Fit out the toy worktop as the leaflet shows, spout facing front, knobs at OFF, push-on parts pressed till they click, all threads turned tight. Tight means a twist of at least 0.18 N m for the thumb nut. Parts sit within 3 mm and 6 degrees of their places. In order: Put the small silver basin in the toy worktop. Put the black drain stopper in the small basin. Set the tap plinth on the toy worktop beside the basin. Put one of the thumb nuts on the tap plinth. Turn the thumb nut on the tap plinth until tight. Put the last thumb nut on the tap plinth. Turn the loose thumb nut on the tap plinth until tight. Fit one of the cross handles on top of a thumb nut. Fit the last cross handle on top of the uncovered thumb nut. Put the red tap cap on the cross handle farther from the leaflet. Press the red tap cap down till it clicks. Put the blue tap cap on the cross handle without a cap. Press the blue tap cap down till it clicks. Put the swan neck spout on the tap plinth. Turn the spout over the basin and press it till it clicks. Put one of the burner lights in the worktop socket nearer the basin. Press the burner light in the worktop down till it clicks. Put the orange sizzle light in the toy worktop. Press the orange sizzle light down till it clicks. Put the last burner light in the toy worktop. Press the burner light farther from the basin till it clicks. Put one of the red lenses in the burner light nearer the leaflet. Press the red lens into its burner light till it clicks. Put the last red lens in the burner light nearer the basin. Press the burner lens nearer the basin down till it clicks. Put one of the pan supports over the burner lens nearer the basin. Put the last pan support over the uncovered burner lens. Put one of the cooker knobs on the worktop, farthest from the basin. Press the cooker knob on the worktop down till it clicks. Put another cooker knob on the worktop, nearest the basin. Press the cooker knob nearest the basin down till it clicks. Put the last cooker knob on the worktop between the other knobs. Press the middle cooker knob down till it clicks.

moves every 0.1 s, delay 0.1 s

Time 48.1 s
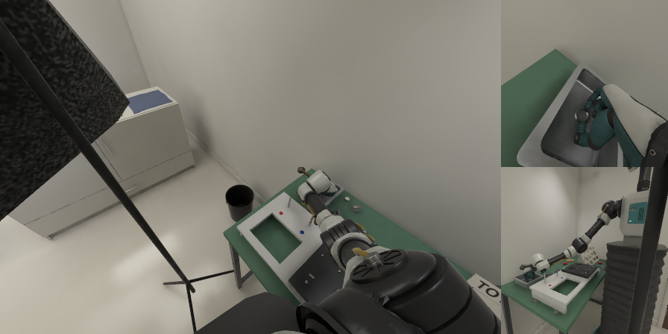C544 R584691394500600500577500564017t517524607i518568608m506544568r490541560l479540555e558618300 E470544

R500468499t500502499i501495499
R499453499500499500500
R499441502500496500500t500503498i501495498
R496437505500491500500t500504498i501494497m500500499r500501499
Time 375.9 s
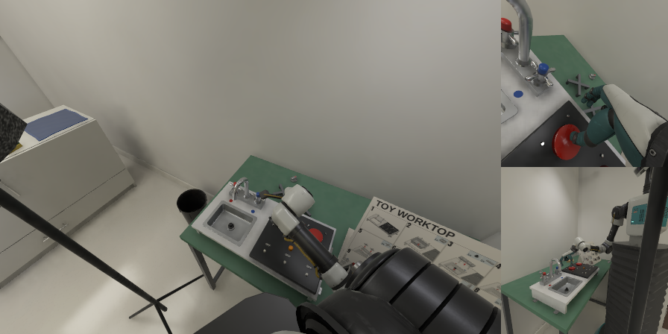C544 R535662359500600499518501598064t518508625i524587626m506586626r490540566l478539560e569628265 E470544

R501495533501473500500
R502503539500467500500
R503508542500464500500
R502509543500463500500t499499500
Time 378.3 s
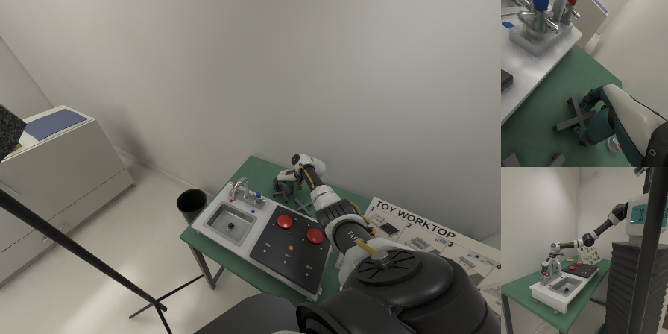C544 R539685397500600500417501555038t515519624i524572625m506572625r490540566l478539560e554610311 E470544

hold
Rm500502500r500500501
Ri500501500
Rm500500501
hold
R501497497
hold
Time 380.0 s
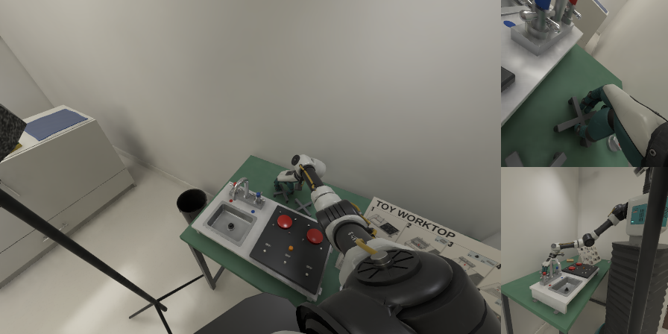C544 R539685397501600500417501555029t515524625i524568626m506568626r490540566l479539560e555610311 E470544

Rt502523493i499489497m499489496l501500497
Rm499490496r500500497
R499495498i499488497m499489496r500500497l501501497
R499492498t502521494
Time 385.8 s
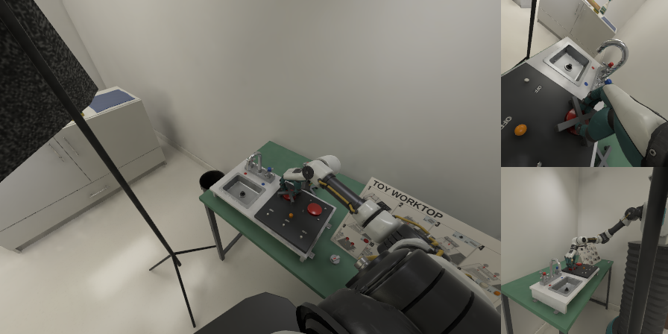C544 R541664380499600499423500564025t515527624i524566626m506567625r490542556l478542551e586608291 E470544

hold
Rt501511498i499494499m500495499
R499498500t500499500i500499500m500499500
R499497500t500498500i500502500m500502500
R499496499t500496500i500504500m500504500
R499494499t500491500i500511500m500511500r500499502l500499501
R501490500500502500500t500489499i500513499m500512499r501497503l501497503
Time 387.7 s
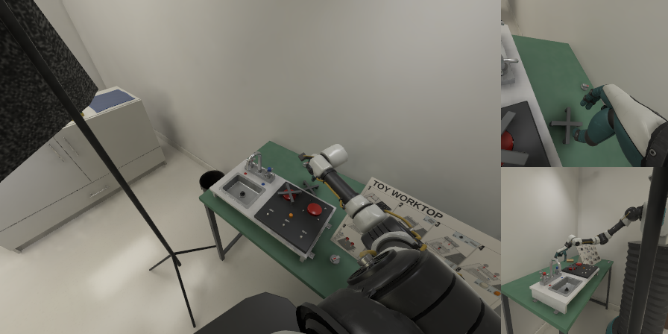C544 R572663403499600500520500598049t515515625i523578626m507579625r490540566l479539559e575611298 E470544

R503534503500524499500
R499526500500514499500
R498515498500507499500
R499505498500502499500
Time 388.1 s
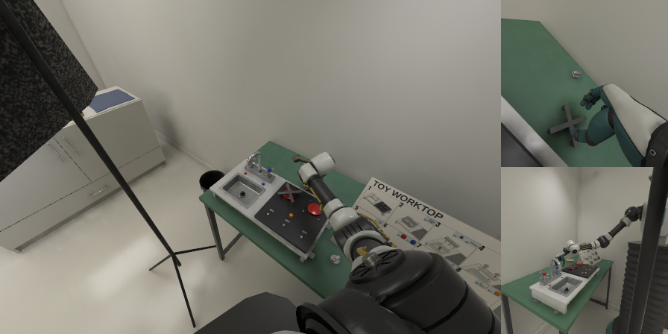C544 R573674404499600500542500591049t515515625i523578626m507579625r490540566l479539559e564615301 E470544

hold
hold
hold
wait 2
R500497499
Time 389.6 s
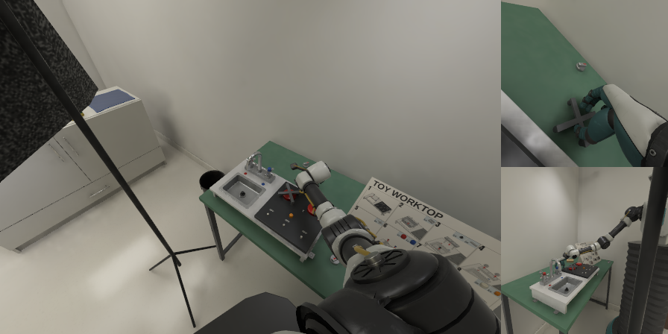C544 R573684404500600500543501590036t515521624i523572625m506573625r490540566l479539559e558616303 E470544

hold
hold
Rt500504500i500495500m500495500
hold
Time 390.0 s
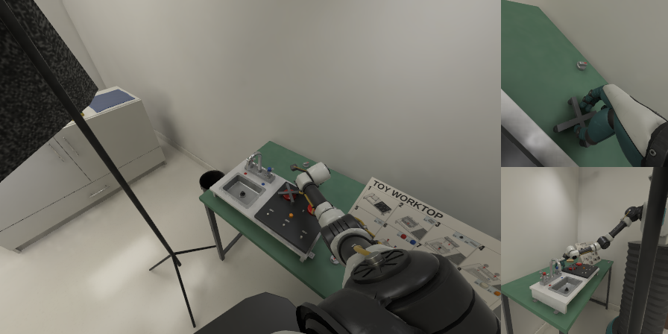C544 R573685404500600500543500590036t515522624i523572625m507572625r490540566l479539559e558616303 E470544

Rt500504500i500495500m500495500
Rt500503500i500495500m500495500
Rt500499500i500497500m500499500
Rt500507499i500497499m499497499r500500499
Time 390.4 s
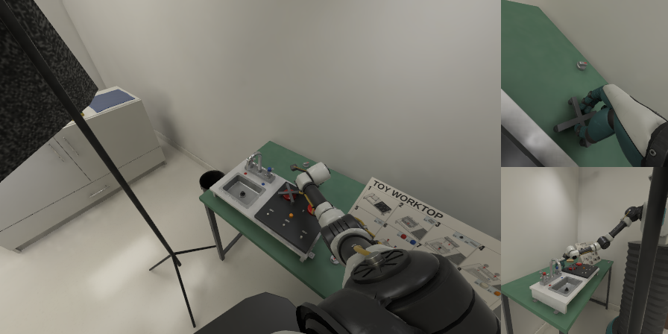C544 R573685404500600500543500590030t515523624i524567626m507567626r490540566l479539559e558616303 E470544

Rt501516496i499494498m499494497r500500497l501500498
Rt502523494i499491497m499491496
Rt502520494r500500497l501500497
R499494499t502520494i499489497m500490496r500500497l501500497
R501488498
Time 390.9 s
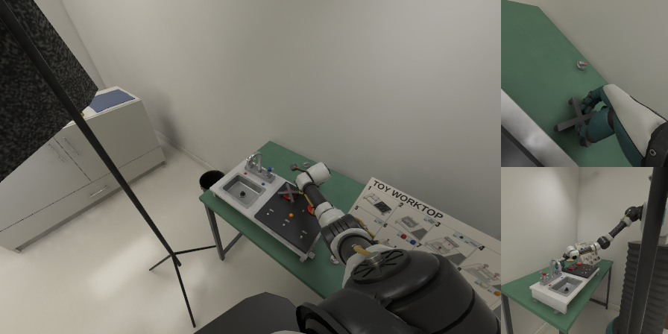C544 R573685404500600500543500590025t515527624i523567625m506567625r490540563l479539557e558616303 E470544

R514475492501505500500r500500497l500500498
R528464485500509500500r500500497l500500498
R533456477500512500500
R527454471500513500500r500501497l500501498
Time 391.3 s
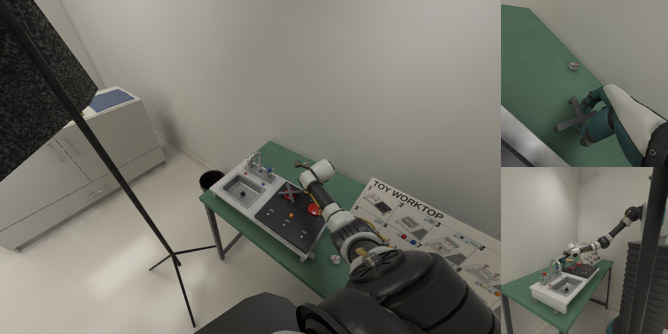C544 R580675400500600500550500587025t515527624i523566625m507566625r490540559l479539554e571614297 E470544

R509454464500511500500
R491455461499508500500
R476459458499505500500
R469464457r499501499l500501499
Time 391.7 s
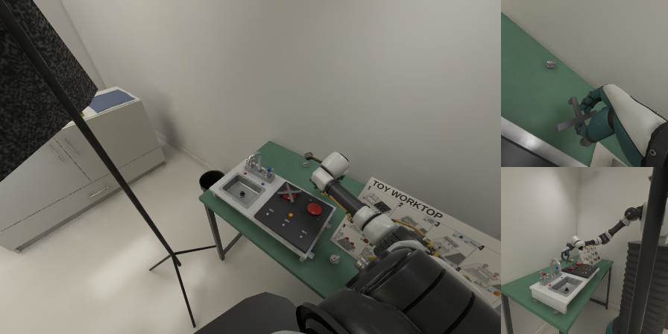C544 R582659388500600501561499579025t515527624i523566625m507566625r490541557l479540552e590605287 E470544

R466471455
R466479453499501501500
R470496452r500502499l500501499
R476512457499502500500
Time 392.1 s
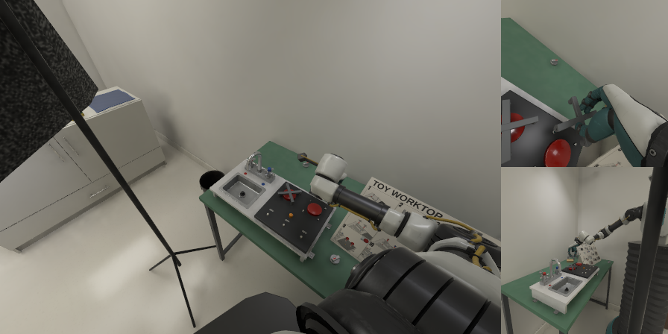C544 R570649370500600501563499578025t515527624i523566625m507566625r490542556l478541551e602592283 E470544

R485523472
R491525488
R497517498499500500500
hold
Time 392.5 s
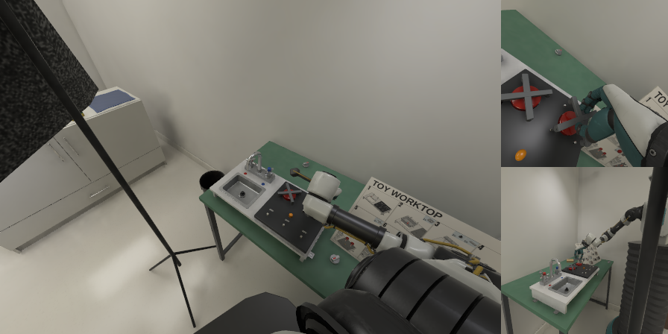C544 R565657361500600500564500577025t515527624i523566625m507566625r490543556l478542551e595607274 E470544

hold
R499499500
hold
hold
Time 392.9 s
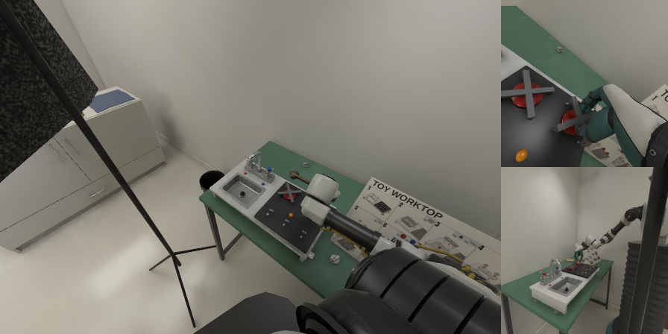C544 R565658361500600500564500577025t515527624i523566625m507566625r490543556l478542551e595607274 E470544

hold
R498499501
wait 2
R498499500
hold
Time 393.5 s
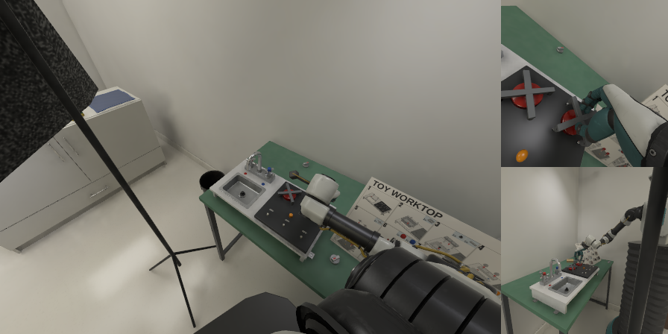C544 R565658361500600500564500577025t515527624i523566625m507566625r490543556l478542551e594608274 E470544

hold
R499503500500501501500
R498508499
R498509499
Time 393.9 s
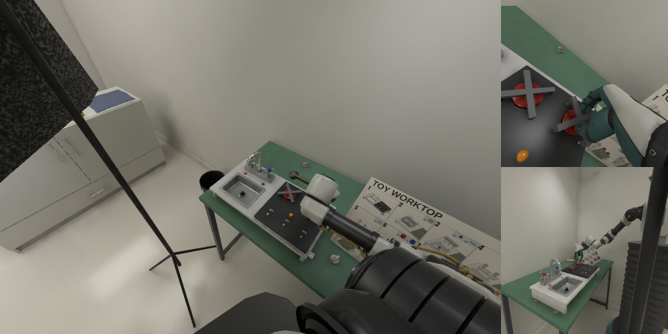C544 R565659361499600500565501576025t515527624i523566625m507566625r490543556l478542551e593609273 E470544

R499506500
R499504500
R499504500
R499504500
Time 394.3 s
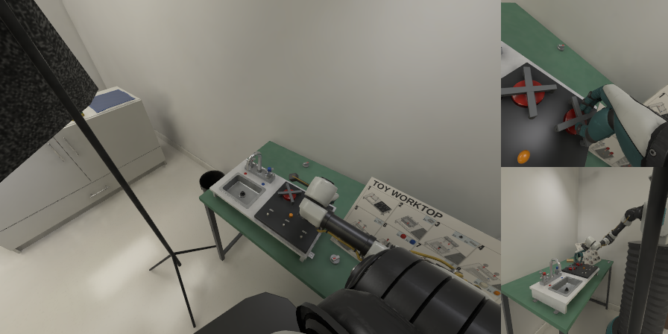C544 R565662361499600500565501576025t515527624i523566625m507566625r490543556l478542551e591612272 E470544

R499503500
hold
hold
hold
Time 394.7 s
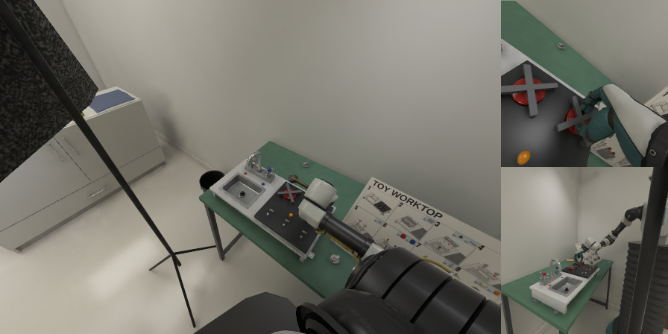C544 R565664361499600500565501576026t515526624i523567625m507567625r490543556l478542551e590613272 E470544

Rt501510498i500495499m499495499
Rt501500500i500500501m500499500
Rt500498500i500502500m500502500
Rt500496500i500504500m500504500
Rt500493500i500508500m500508500r500499502l500499501
R499498500t500493500i500509500m499508500r500496504l501498505
Rt500496500i500505500m499505500r500499505l500499504
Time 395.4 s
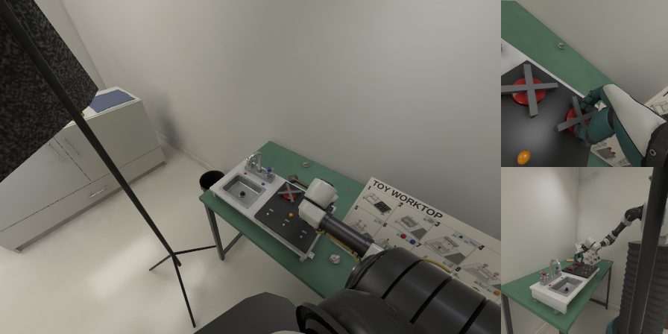C544 R565664361499600500565501576040t515519624i523574626m507574625r490542557l478541552e590613272 E470544

Ri501501500m499501500r500499503l501498504
Rr500501505l501499504
R498498500l501499504
R498496500l500500503
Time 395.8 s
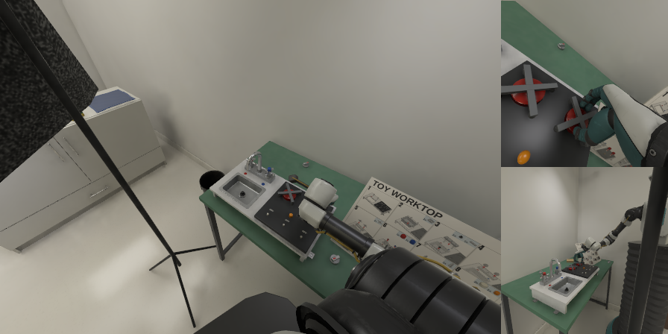C544 R565663361499600500565501576042t515518624i524575626m506575625r490541563l479539558e591612272 E470544

R498492500r500500502
R499482500l500500501
R500469500
R499468500r500499501
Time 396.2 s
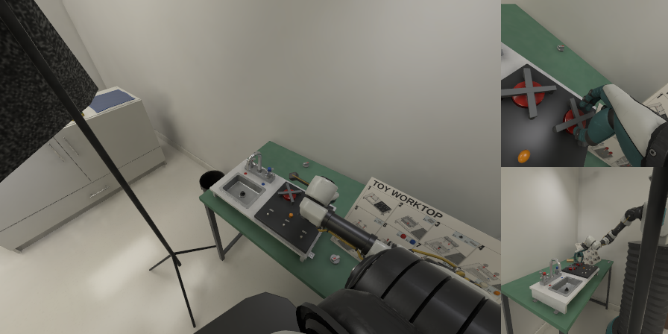C544 R565657361499600500565501576042t515518624i524575626m506575625r490541565l478539559e595606275 E470544

R498479500
R498493499
hold
hold
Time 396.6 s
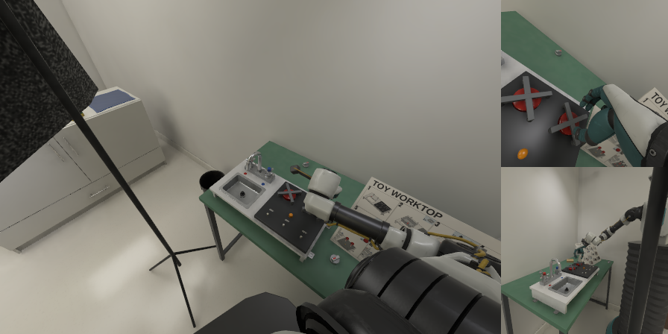C544 R565652361499600500565501576042t515518624i524575626m506575625r490540566l478539559e600599278 E470544

hold
B501494507
B503485519
B506474534
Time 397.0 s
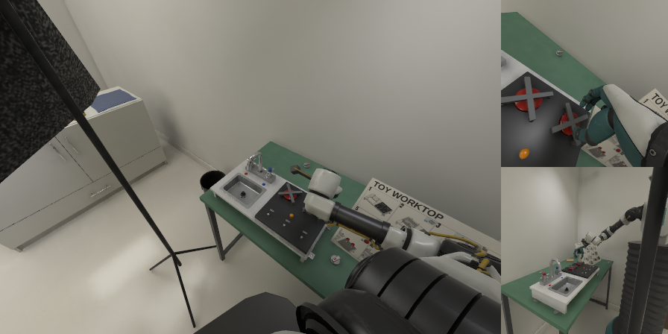C544 R566652362499600500565500576042t515518624i524575626m506575625r490540566l478539559e602599280 E470544

B508466545
B510458554
B511454559
B511454560
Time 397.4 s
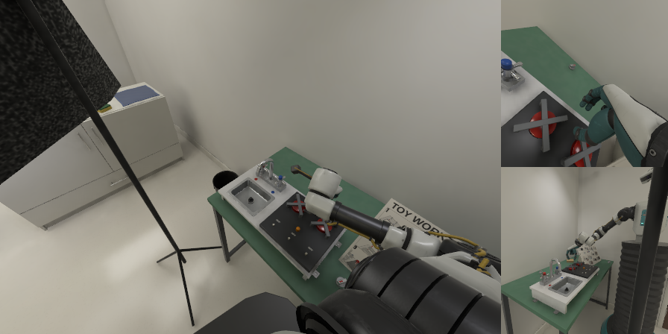C544 R565653362499600500565501576042t515518624i524575626m506575625r490540566l478539559e600599279 E470544

B511456558
B510460552
B508467543
B505477531
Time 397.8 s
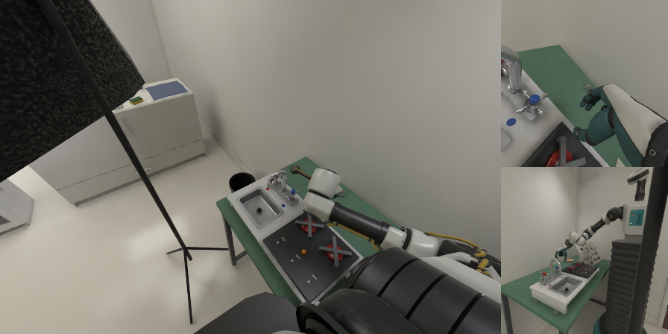C544 R564653360499600500565501576042t515518624i524575626m506575625r490540566l478539559e598599277 E470544

B502488517
hold
hold
hold
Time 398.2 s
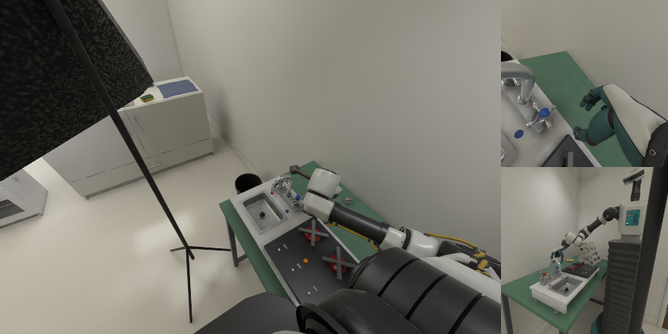C544 R564652360499600500565501576042t515518624i524575626m506575625r490540566l478539559e599600277 E470544

hold
hold
hold
hold
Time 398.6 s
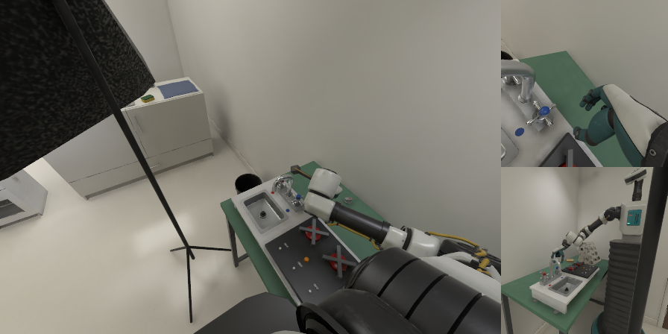C544 R565653361499600500565501576042t515518624i524575626m506575625r490540566l478539559e600599278 E470544

hold
hold
R500500506500495500500
R503504514500490500500
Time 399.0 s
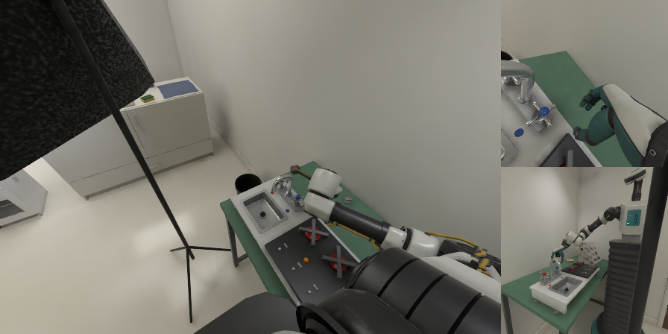C544 R565653361499600500563501577042t515518624i524575626m506575625r490540566l478539559e600598278 E470544

R507507521500484499500
R509509524500481500500
R513509524500479500500
R517510523500478500500
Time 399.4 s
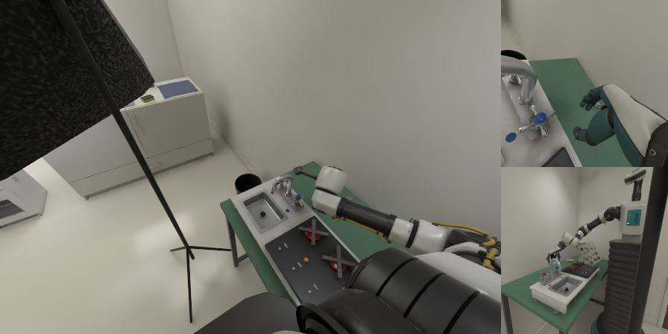C544 R569656370499600499543501590042t515518624i524575626m506575625r490540566l478539559e604590282 E470544

R523511522501478500500
R529512522501479500500
R538513522501480500500
R544512522501481500500
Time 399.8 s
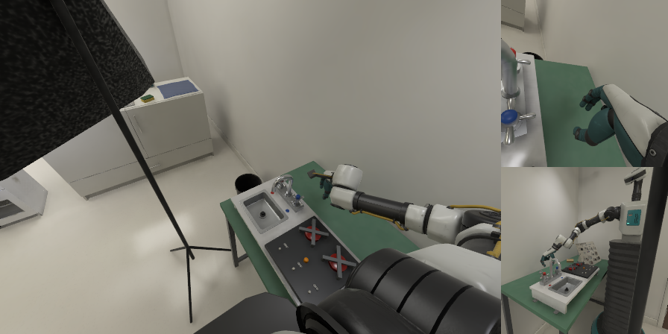C544 R580662378500600499516501599042t515518624i524575626m506575625r490540566l478539559e606582285 E470544

R547511518501484500500
R546509514501488500500
R545509510501492500500
R547510508501494499500
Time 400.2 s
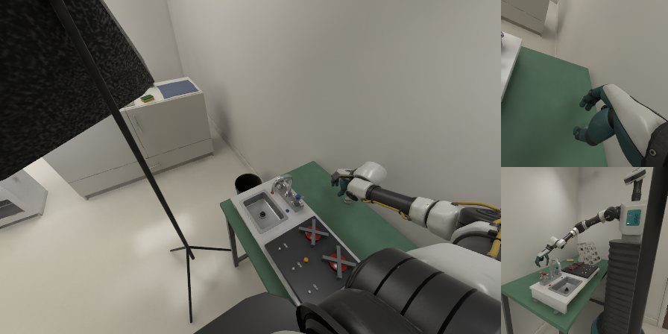C544 R599666385499600500499500600042t515518624i524575626m506575625r490540566l478539559e604584287 E470544

R547512505500495499500
R536515502500496499500
R523516500
R509511499
